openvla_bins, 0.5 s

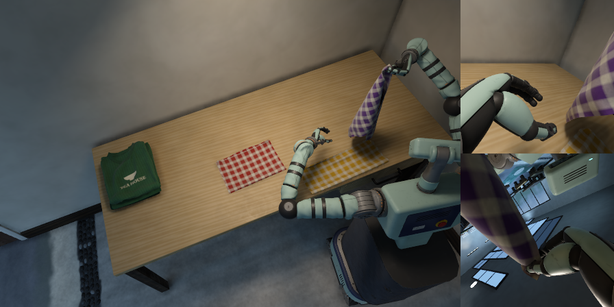R 639 -339 1320, -98 9 -19, 18 84 -51, 0, tips 12 36 105, 18 41 105, 2 42 107. L 492 -87 1632, 90 12 42, 12 85 -51, 40, tips 13 -13 104, 18 -66 105, 4 -66 105. Base. Camera 2394, -9 -50 -86

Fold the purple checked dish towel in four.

129 130 128 128 128 128 0 128 128 128 128 128 128 128 128 128 128 128 128 128 128 128 128 128 128 128 128 128 128 128 128 128 128 128 128
